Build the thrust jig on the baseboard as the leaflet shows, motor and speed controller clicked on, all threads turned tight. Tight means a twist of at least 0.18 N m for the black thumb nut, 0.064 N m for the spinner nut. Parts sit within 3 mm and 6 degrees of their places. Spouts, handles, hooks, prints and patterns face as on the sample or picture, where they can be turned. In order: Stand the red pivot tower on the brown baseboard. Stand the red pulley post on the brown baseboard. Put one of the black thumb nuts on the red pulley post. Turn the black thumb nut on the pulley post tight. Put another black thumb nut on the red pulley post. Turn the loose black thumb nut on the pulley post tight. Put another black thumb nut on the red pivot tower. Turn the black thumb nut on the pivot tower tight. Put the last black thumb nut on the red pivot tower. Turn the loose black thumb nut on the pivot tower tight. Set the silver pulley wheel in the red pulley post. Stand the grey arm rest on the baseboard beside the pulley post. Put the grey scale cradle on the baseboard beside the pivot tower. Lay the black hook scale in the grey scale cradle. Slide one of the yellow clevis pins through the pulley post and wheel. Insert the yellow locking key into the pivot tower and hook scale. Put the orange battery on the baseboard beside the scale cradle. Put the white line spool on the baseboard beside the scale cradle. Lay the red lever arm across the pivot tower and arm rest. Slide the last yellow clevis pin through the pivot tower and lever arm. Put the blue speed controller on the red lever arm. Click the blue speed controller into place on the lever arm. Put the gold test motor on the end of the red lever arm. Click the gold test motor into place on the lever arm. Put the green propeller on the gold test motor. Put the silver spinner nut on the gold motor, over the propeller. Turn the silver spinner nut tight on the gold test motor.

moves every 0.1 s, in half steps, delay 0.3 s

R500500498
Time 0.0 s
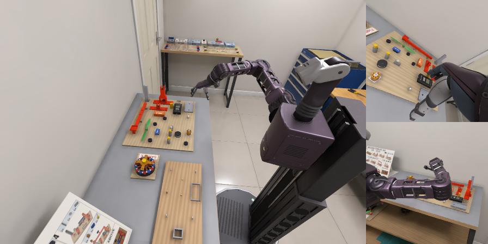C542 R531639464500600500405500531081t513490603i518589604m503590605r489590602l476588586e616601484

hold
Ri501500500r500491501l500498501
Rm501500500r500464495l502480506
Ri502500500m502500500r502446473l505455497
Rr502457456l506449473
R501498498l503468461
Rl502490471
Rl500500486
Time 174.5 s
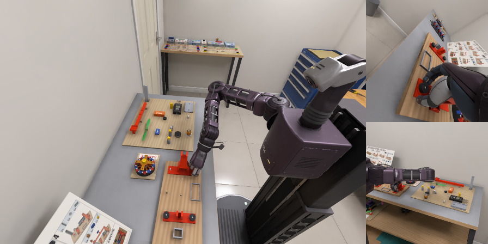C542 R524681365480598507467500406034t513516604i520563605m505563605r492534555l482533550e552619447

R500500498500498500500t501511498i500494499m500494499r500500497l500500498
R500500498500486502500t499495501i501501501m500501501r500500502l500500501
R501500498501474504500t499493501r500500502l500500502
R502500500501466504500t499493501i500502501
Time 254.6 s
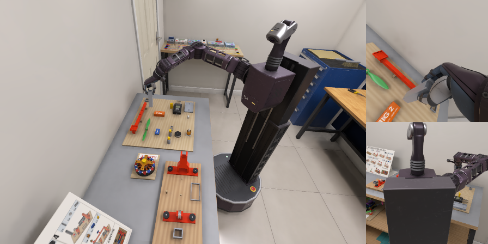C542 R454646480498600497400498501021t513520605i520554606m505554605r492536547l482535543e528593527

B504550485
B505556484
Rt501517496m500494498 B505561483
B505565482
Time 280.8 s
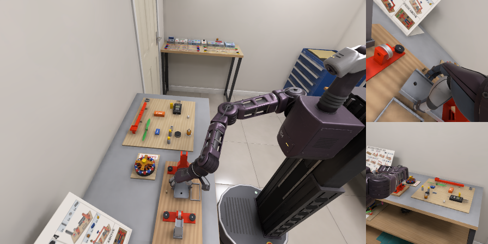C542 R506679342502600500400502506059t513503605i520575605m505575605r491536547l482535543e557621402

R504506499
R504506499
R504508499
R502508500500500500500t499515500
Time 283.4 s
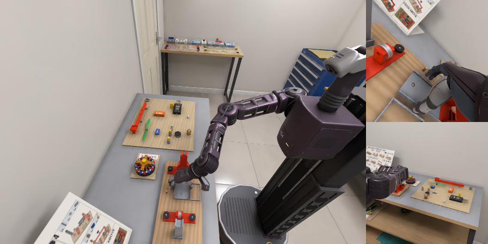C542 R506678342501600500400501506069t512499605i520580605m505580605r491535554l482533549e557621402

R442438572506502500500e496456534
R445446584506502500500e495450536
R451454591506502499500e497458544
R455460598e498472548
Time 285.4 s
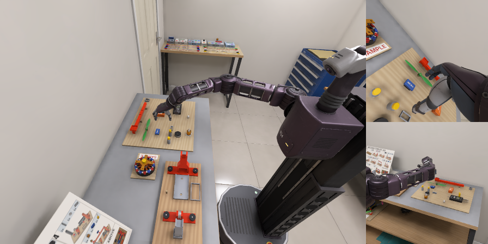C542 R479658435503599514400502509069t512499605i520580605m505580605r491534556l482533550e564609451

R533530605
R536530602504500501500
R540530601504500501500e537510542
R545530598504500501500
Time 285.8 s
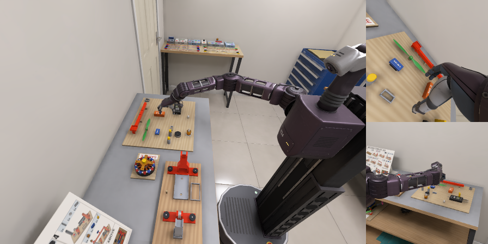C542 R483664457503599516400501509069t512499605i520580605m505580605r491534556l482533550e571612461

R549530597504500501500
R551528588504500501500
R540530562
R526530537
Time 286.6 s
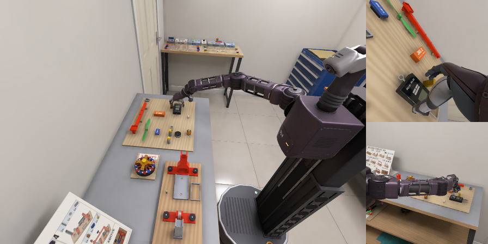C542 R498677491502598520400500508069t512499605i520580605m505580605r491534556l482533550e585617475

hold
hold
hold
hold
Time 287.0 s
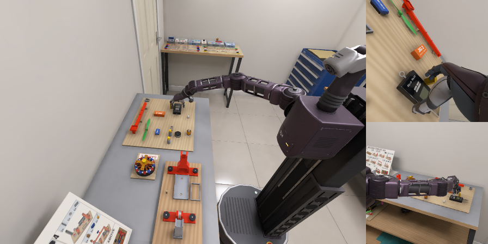C542 R499678492502598520400500509069t512499605i520580605m505580605r491534556l482533550e586618475

hold
R501498496
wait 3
R500510498500498502500
R498522499
R497530497
R500526498
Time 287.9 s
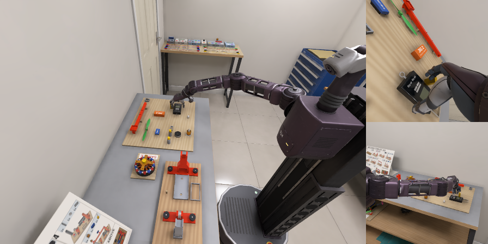C542 R499678491502598520400500509069t512499605i520580605m505580605r491534556l482533550e585618475

R501516498
R502504500502500500500
R501498498
hold
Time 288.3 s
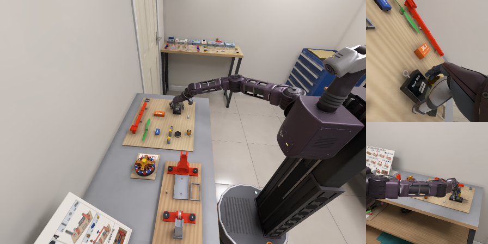C542 R498683491501598520400499508069t512499605i520580605m505580605r491534556l482533550e584620473

hold
Rt500504500i500496500m500495500
hold
Ri500496500m500495500
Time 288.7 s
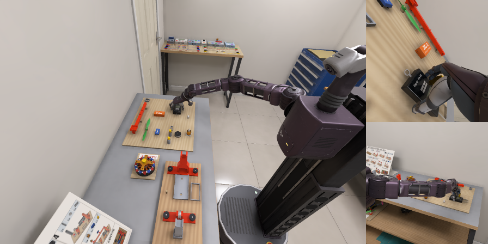C542 R498684491501598521400500508069t512499605i520580605m505580605r491534556l482533550e584621473

Rt500503500i500496500m500495500
Rt500503500i500496500m500495500
Rt500503500i500496500m500495500
Rt500503500i500496500m500495500
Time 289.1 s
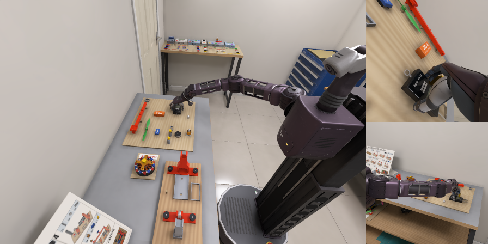C542 R498684491501598521400500508060t513503605i520576605m505575605r491534556l482533550e584621473

Rt500499500i500495500m500500499
Ri500495500m500501500
Rt500501500i499500500m500499500
Rt501511500i499498500m500495500r500500499l500500499
Rt501520499i499494500m500491499r500500497l500500498
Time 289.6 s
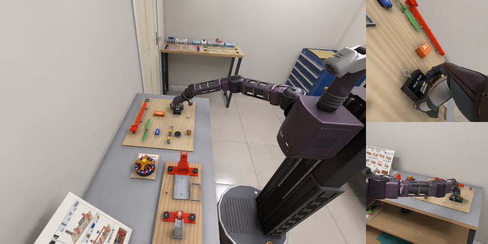C542 R498684491501598521400500508054t513504605i520571605m505571605r491534556l482533550e584621473

Rt501523498i499490499m500489498
Rt501521498l501500498
Rt501521497i499488498m500488497r500500498l501500498
Rr500500498
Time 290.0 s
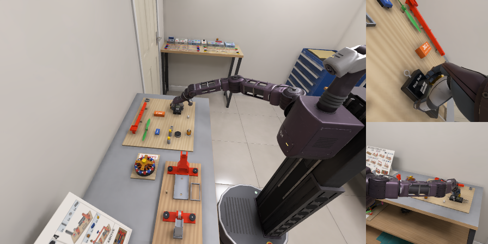C542 R498684491501598521400500508052t513506605i520570606m505570605r491534554l482533549e584621473

Ri500489499r500500498l500500498
Rt501522497r500500498l500500498
hold
R503494497i499490499r500501498l500501498
R504480493
R504464484
R506452457r500501499l500501499
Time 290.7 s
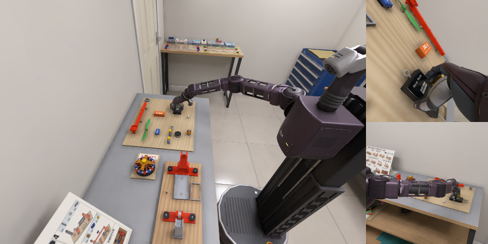C542 R498684491501598521400500508051t513506604i520569605m506569605r492533550l482533545e584621473

R509450428e512468516
R507452405e504470509
R502456394e491476498
R495460390t500522498m499489498r500501499
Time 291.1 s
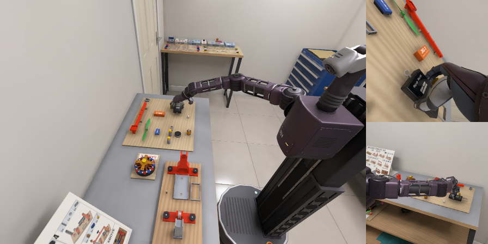C542 R498679488501598521400500508051t513506604i520569605m506569605r492534548l482534543e586618475

R491464389
R486468388
R484470388
R481472391e454488458
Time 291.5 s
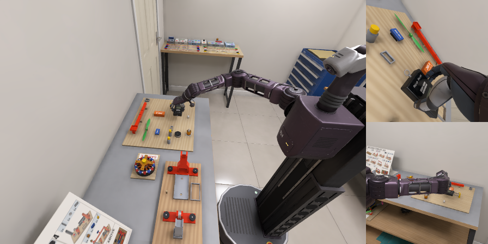C542 R498670469501598521400499508051t513506604i520569605m505569605r492535548l482535543e585613475

R478476396e453488452
R482480412
R488482435
R495488464
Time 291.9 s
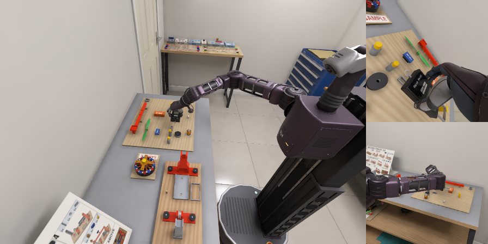C542 R495665448501598521400499508051t512506605i520569605m505569605r492536547l482535543e577612468

hold
hold
hold
hold
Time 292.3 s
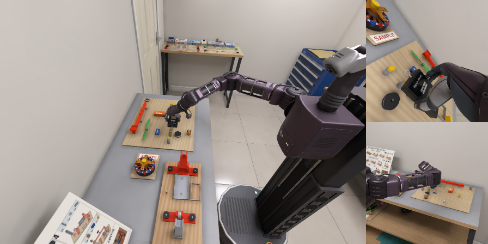C542 R492662434501598521400500508051t512506605i520569605m505569605r492536547l482535543e571610461

B500500501
B496501510
B489502527
B482502546
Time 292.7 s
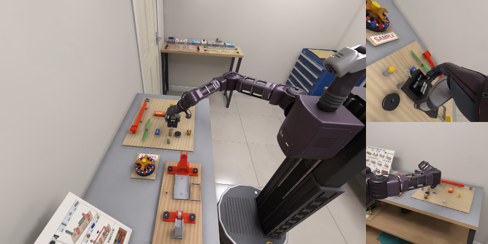C542 R492662434501598521400500508051t512506605i520569605m505569605r492536547l482535543e571610461

B477503557
B475503562
B477503559
B481502548
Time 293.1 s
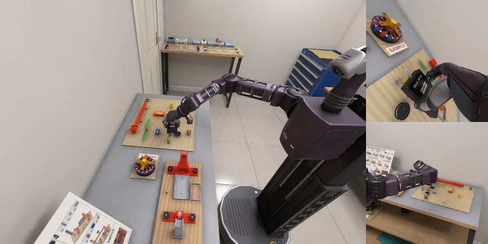C542 R492662418499598521400500498051t512506605i520569605m505569605r492536547l482535543e568610455

B488502532
R500500500 B495501514
hold
hold
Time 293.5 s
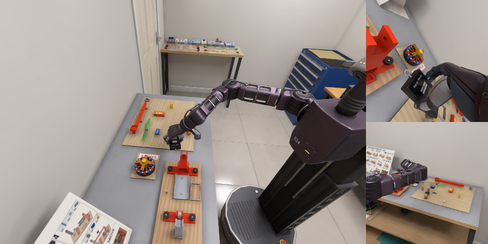C542 R496661392496598521402500483051t512506605i520569605m505569605r492536547l482535543e565610439

hold
hold
R502496493
R492490477500500498500
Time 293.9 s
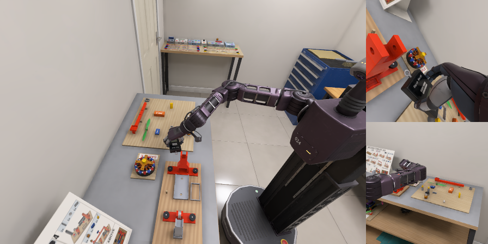C542 R496662390496598521402500481051t512506605i520569605m505569605r492536547l482535543e565610437

R481484455
R468476430501500496500
R462472413503500495500
R467470401
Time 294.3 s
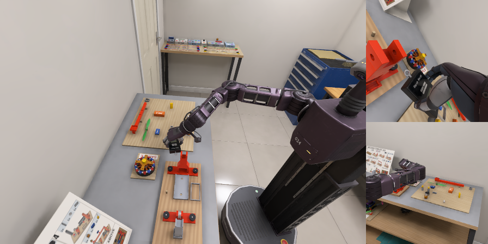C542 R495661387497598520402501482051t512506605i520569605m505569605r492536547l482535543e564610435

R478472396502502500500
R494476392
R506480391502504501500
R518484392503506503500
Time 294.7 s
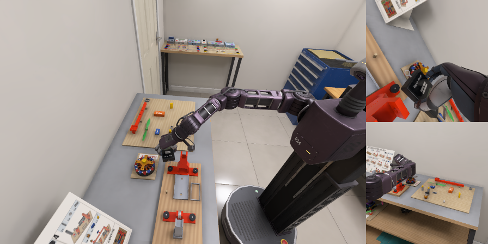C542 R488656371500598522402504482051t512506605i520569605m505569605r492536547l482535543e559609417

R529490394503508505500e518490399
R541500401501512506500
R551512409499516504500
R560534425499520504500
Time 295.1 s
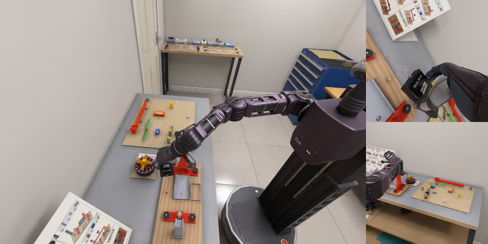C542 R489653350500597523401503485051t512506605i520569605m505569605r492536547l482535543e560607394

R563554447499522504500
R556574476497520503500
R541582500496516501500
R522574513498510500500
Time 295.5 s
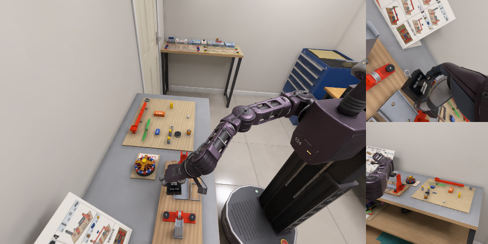C542 R499657333499597523400500496051t512506605i520569605m505569605r492536547l482535543e564608379

R510554514
R504528507
R503510503500500498500
hold
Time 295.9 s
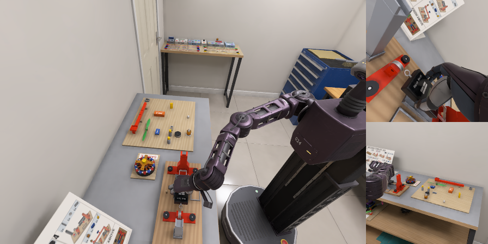C542 R506672332500598521400499506051t512506605i520569605m505569605r492536547l482535543e565617379

R502498500
hold
hold
hold
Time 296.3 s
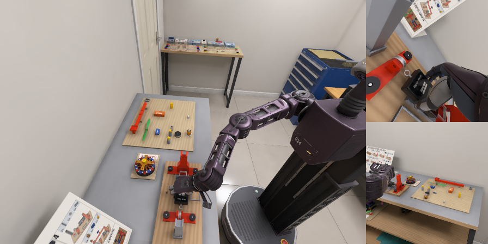C542 R506675333501598521400500506051t512506605i520569605m505569605r492536547l482535543e565619380

hold
hold
R502498501
hold
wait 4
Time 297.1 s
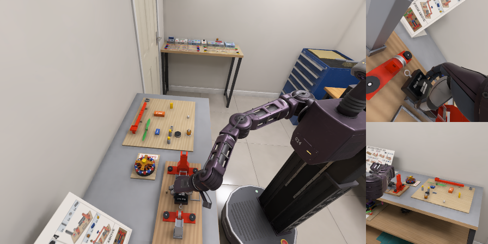C542 R506675333501598521400500506051t512506605i520569605m505569605r492536547l482535543e565619380

hold
R501500504502500501500
R500500508507498502500e500494502
R500500516e494490510
R501498520e491486521
R503500528e487484532
R504500534e487478540
R505500538e485478537
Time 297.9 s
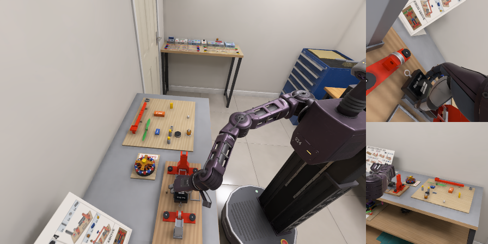C542 R505675336500597524400499505051t512506605i520569605m505569605r492536547l482535543e564618381

R505498536e488476536
R505498528e492478527
R503498520e496480517
R503502512
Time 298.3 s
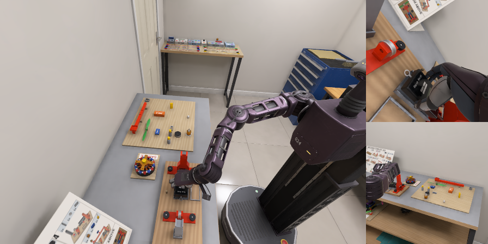C542 R506676342500597524400499505051t512506605i520569605m505569605r492536547l482535543e562614388

R501504506
R502508501
R502508501
R502508500
